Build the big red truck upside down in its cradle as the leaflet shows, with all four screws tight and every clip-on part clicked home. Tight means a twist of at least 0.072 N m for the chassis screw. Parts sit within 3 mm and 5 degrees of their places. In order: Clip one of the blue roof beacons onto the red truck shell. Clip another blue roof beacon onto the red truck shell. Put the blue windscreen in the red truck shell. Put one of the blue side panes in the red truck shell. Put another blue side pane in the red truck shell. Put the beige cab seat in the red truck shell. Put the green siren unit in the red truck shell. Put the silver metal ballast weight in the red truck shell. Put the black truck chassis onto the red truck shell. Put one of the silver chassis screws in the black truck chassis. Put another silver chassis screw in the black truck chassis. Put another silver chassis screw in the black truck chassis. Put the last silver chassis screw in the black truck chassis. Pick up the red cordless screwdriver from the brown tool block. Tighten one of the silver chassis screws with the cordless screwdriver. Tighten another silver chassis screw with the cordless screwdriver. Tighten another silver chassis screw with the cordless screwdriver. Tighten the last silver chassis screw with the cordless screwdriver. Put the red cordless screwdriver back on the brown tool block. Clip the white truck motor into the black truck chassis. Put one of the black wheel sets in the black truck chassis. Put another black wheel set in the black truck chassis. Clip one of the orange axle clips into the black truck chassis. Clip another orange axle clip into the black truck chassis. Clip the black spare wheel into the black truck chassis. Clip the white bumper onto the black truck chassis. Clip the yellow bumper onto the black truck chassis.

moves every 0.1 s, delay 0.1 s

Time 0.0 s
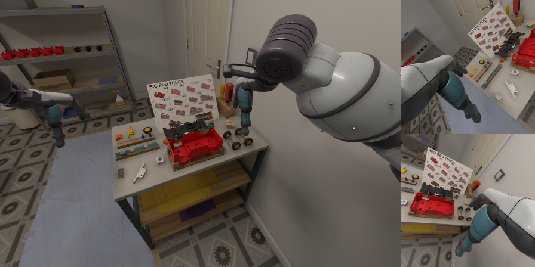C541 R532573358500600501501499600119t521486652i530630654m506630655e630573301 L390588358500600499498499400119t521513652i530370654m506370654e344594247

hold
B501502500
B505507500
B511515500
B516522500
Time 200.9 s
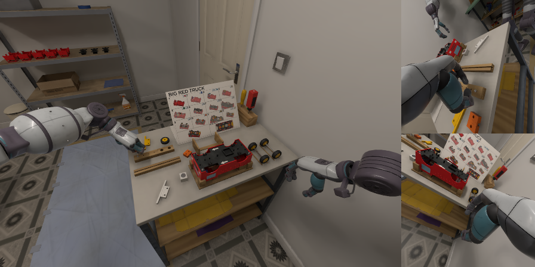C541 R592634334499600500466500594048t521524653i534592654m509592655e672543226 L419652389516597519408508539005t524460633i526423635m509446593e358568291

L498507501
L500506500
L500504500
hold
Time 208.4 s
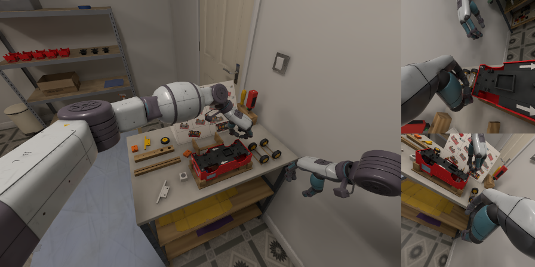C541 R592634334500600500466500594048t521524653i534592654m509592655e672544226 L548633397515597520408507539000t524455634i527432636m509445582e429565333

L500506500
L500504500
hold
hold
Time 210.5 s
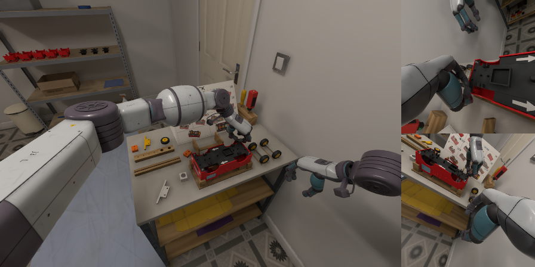C541 R592634334499600500466499594048t521524653i534592654m509592655e672544226 L547639398510597522408501539000t524455634i528432636m509445582e432565333

hold
hold
hold
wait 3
L499500501500499501500
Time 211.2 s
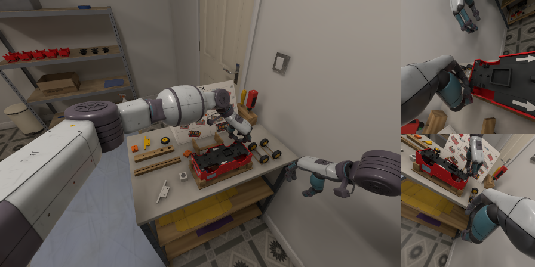C541 R592634334499600500466500594048t521524653i534592654m509592655e672544226 L547639398510597522408501539000t524455634i528432636m509445582e432564333

hold
L499500501
L499501500
hold
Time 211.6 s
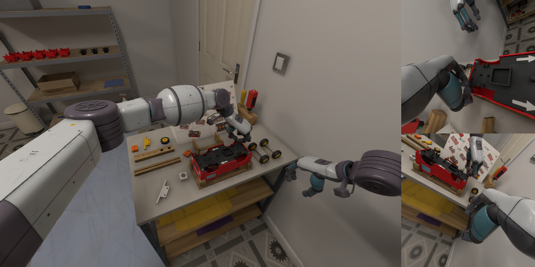C541 R592634334499600500466499594048t521524653i534592654m509592655e672544226 L547639398509597522408500538000t524455634i528432635m509445582e432564333

L500502500
L501502500
L501502500
L501501501
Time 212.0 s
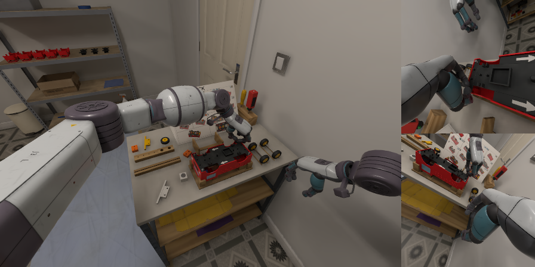C541 R592634334499600500466500594048t521524653i534592654m509592655e672544226 L547639398509597522408500538000t524455634i528432635m509445582e432564333

L500501501
hold
L499502501
L499502500
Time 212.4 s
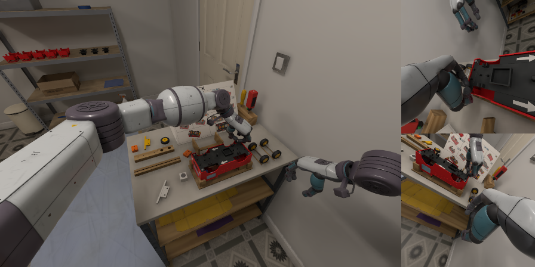C541 R592634334499600500466499594048t521524653i534592654m509592655e672544226 L547640398509597522408500538000t524454634i528432636m509445582e433565333

L500500500
L499500500
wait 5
L499499500
L499498500
L499496500
L499495500
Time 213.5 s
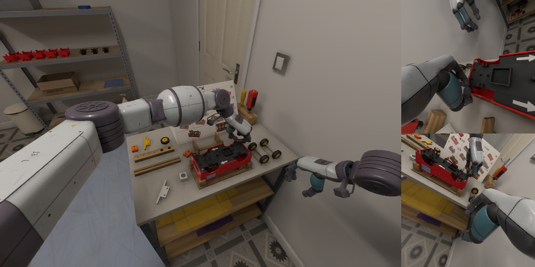C541 R592634334499600500466500594048t521524653i534592654m509592655e672543226 L547639398509597522408500538000t524454634i528431636m509445582e432565333

L499494500
L500495500t500498499
L501496500t500498499
L501497500
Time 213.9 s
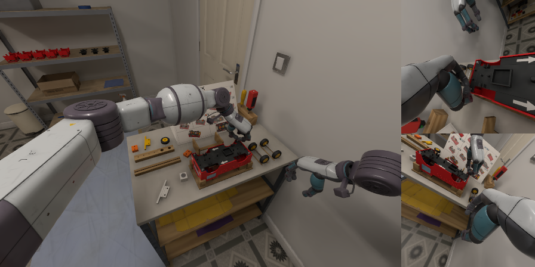C541 R592634334499600500466500594048t521524653i534592654m509592655e673544226 L547637398509597522408500538000t524452632i528434634m509445582e432564333

L500498500
hold
hold
Lt500499500i500501500m500500501
Lm500500502
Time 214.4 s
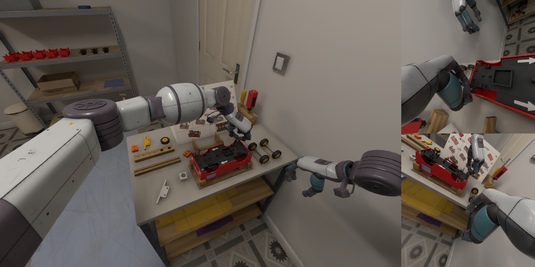C541 R592634334499600500466500594048t521524653i534592654m509592655e672544226 L547636398509597522408500538000t524452633i528434635m509446583e432563333

hold
Lm500500502
hold
Lt500501500i499498500m500500503
Lt500505500i499493500m500500506
Lt500507501i499491501m500500507
Li499492501m500500506
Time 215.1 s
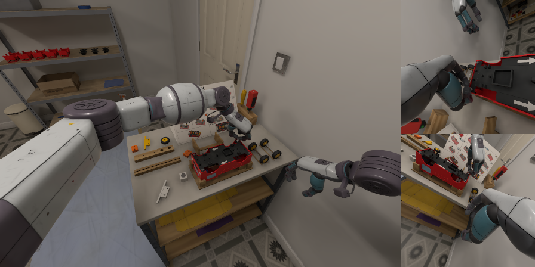C541 R592634334499600500466500594048t521524653i534592654m509592655e672544226 L547636398509597522408500538000t524454633i527430635m509446589e432563333

hold
hold
hold
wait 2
R500485500 L500481500
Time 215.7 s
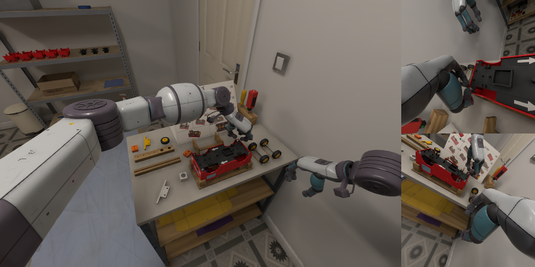C541 R592634334499600500466500594048t521524653i534592654m509592655e672544226 L547636398509597522408500538003t524459634i527424636m509446593e432563333

R500471500 L500463500e496479503
R499463499 L500452500e495472503
R499467499 L500459498e497477503
R500480500 L500475499
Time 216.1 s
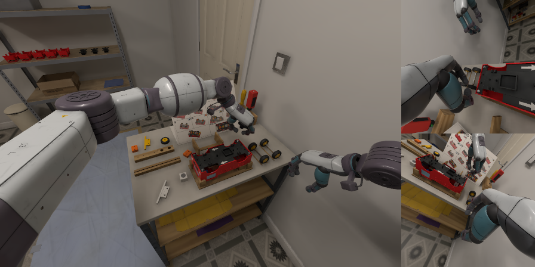C541 R592623334500600501466499594048t521524653i534592654m509592655e673543222 L547622399509597522408500538003t524459634i527424636m509446593e430554335

R500492501
L500500502
hold
hold
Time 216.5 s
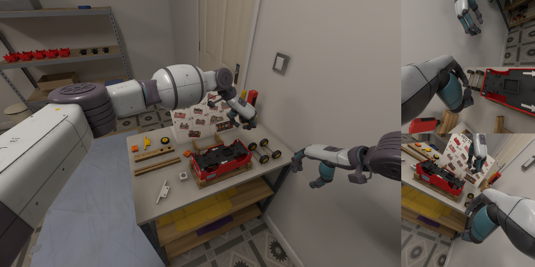C541 R592619333499600500466500594048t521524653i534592654m509592655e673543221 L547618398509597522408500538003t524459634i527424636m509446593e430553334

hold
hold
hold
L500501500
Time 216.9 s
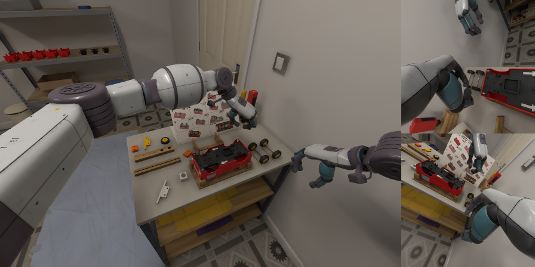C541 R592619334500600500466500594048t521524653i534592654m509592655e673543222 L547617398509597522408500538003t524459634i527424636m509446593e430553335

R500500500
hold
hold
B504501502
B514506507
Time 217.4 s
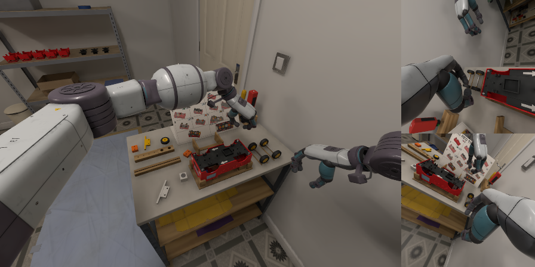C541 R592619334500600500466500594048t521524653i534592654m509592655e673543222 L547618398509597522408500538003t524459634i527424636m509446593e429553335

B528512514
L497503505 B542517521
B551521526
B554523527
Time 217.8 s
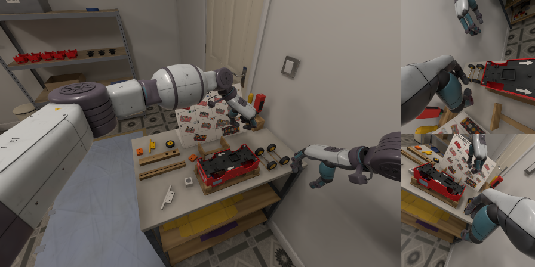C540 R591619334499600501466499594048t521524653i534592654m509592655e671543228 L547617399508597523407499538003t524459634i527424636m509446593e426553338

B551522526
B543518522
B531513516
B517506508
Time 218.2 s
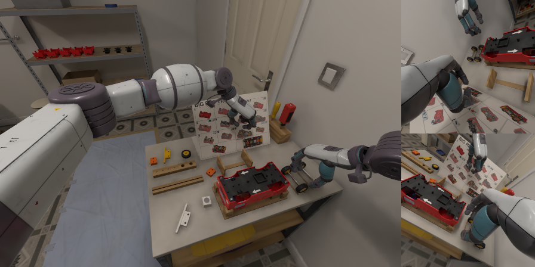C541 R592619333500600500466500594048t521524653i534592654m509592655e673542222 L547618398509597521408500538003t524459634i527424636m509446593e429553334

hold
hold
hold
R500499499
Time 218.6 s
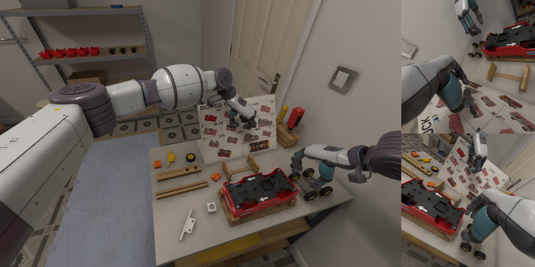C541 R591619334500600500466500594048t521524653i534592654m509592655e672543222 L547617398509597522408500538003t524459634i527424636m509446593e429553335

hold
hold
hold
hold
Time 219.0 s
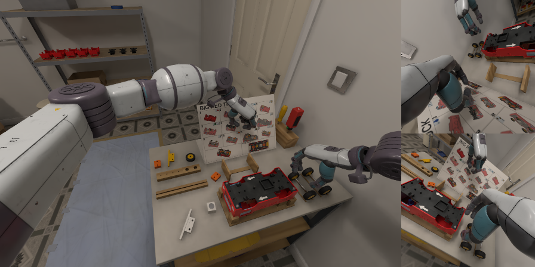C541 R592619333500600500466500594048t521524653i534592654m509592655e673543221 L547618398509597522408500538003t524459634i527424636m509446593e430553334

hold
hold
R504496514500508500500t500497501i500503501m500503500
R509491528500517500500t500494501i500506501m500506500
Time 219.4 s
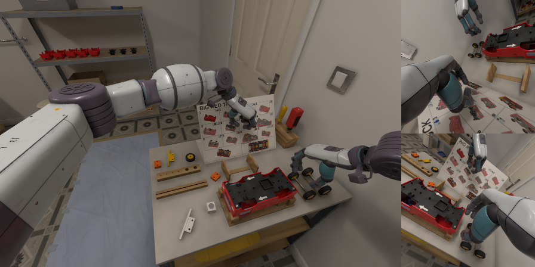C541 R592619334499600500467500594048t521524653i534592654m509592655e673542223 L547617398509597522408500538003t524459634i527424636m509446593e429553335

R513486541500526500500t500491500i500509500m500509500
R517484549500531500500i500507500m500507500
R518482554501533499500
R518482554501534499500i500502500e487486556
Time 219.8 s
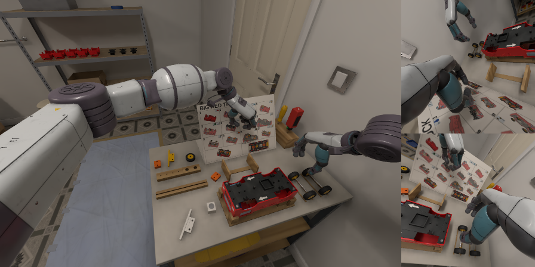C541 R598613351499600500504500600065t521515653i534601655m509601655e670539240 L547617398509597522408500538003t524459634i527424636m509446593e429553335

R517482554501535499500e484484558
R517482555501534498500e479485561
R517484554500534498500e475487562
R518483554501534498500t500499500e471487561
